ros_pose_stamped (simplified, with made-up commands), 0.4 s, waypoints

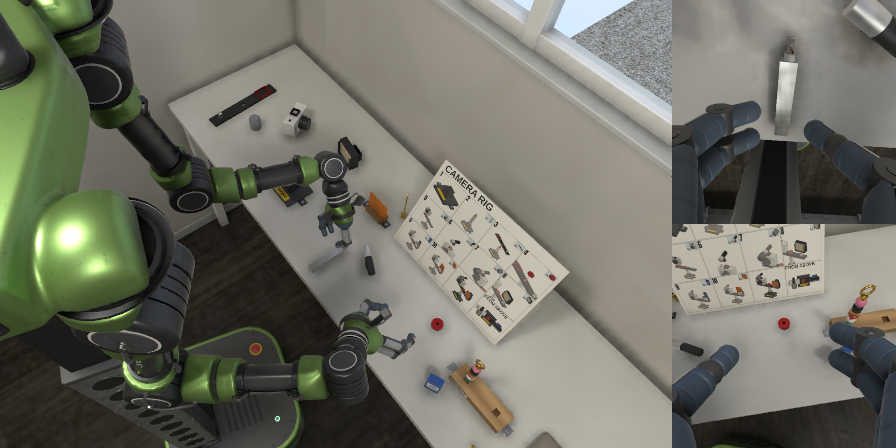R 473 -220 1089, 75 14 -64, 18 -98 0, 69, tips 0 -44 146, 12 42 147, -12 42 147. L 467 128 907, -16 -4 -99, 24 -97 0, 33, tips 0 24 143, 12 -26 145, -12 -26 145. Base. Camera 213 -536 2124, 19 49 -85, 93 -36 0
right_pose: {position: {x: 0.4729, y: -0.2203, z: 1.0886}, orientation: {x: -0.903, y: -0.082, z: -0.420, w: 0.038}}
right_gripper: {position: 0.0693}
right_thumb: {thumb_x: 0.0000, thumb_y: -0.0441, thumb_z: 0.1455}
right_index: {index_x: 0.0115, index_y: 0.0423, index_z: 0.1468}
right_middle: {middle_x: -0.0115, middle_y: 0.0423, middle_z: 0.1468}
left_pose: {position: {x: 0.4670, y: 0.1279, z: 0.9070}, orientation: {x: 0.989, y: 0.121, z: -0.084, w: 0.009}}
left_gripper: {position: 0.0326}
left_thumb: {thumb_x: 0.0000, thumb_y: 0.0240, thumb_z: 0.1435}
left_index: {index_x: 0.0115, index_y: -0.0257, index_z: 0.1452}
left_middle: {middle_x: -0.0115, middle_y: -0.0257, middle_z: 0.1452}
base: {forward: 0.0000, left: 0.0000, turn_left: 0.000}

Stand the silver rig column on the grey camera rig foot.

right_pose: {position: {x: 0.4729, y: -0.2205, z: 1.0886}, orientation: {x: -0.903, y: -0.082, z: -0.420, w: 0.038}}
right_gripper: {position: 0.0687}
right_thumb: {thumb_x: 0.0000, thumb_y: -0.0447, thumb_z: 0.1458}
right_index: {index_x: 0.0115, index_y: 0.0432, index_z: 0.1468}
right_middle: {middle_x: -0.0115, middle_y: 0.0432, middle_z: 0.1468}
left_pose: {position: {x: 0.4640, y: 0.1265, z: 0.9021}, orientation: {x: 0.989, y: 0.120, z: -0.085, w: 0.009}}
left_gripper: {position: 0.0440}
left_thumb: {thumb_x: 0.0000, thumb_y: 0.0309, thumb_z: 0.1458}
left_index: {index_x: 0.0115, index_y: -0.0303, index_z: 0.1467}
left_middle: {middle_x: -0.0115, middle_y: -0.0303, middle_z: 0.1467}
base: {forward: -0.0003, left: 0.0001, turn_left: 0.000}
